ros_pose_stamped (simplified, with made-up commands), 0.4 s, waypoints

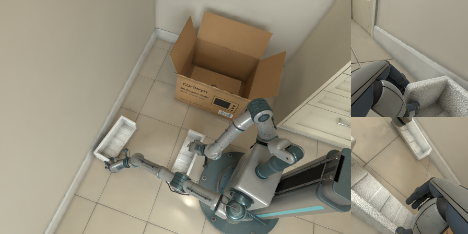R 373 -23 175, -8 -23 -97, 99 10 -11, 46, tips 15 17 122, 21 78 123, 4 78 123, -12 79 120, -28 77 107. L 816 307 66, 81 -7 -58, -13 -99 -5, 15, tips 15 -32 122, 21 -63 123, 4 -61 123, -12 -58 120, -27 -60 108. Camera 324 467 1519, 19 -41 -89, -84 -54 7
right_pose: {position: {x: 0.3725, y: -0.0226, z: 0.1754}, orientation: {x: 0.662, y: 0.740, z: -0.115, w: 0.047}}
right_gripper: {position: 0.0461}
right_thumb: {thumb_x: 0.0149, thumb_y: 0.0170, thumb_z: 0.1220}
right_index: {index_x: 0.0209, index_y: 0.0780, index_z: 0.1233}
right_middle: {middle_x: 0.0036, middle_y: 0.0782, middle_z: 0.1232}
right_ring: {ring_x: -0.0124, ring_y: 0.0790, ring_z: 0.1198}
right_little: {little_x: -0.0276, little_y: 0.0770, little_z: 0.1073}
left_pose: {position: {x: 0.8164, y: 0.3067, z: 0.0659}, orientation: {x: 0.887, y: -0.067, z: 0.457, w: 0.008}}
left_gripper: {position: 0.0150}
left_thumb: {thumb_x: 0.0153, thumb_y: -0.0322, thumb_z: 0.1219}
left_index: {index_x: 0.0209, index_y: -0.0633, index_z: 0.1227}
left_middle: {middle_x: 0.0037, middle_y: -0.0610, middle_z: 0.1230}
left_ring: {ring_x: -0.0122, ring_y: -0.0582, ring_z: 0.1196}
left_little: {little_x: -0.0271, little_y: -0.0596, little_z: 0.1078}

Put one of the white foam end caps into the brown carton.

right_pose: {position: {x: 0.3670, y: -0.0249, z: 0.1497}, orientation: {x: 0.625, y: 0.775, z: -0.087, w: 0.033}}
right_gripper: {position: 0.0475}
right_thumb: {thumb_x: 0.0149, thumb_y: 0.0156, thumb_z: 0.1222}
right_index: {index_x: 0.0209, index_y: 0.0779, index_z: 0.1233}
right_middle: {middle_x: 0.0036, middle_y: 0.0783, middle_z: 0.1231}
right_ring: {ring_x: -0.0129, ring_y: 0.0791, ring_z: 0.1191}
right_little: {little_x: -0.0272, little_y: 0.0815, little_z: 0.1069}
left_pose: {position: {x: 0.8164, y: 0.3068, z: 0.0656}, orientation: {x: 0.887, y: -0.067, z: 0.457, w: 0.008}}
left_gripper: {position: 0.0002}
left_thumb: {thumb_x: 0.0157, thumb_y: -0.0471, thumb_z: 0.1169}
left_index: {index_x: 0.0201, index_y: -0.0550, index_z: 0.1210}
left_middle: {middle_x: 0.0047, middle_y: -0.0550, middle_z: 0.1200}
left_ring: {ring_x: -0.0122, ring_y: -0.0542, ring_z: 0.1176}
left_little: {little_x: -0.0272, little_y: -0.0595, little_z: 0.1078}
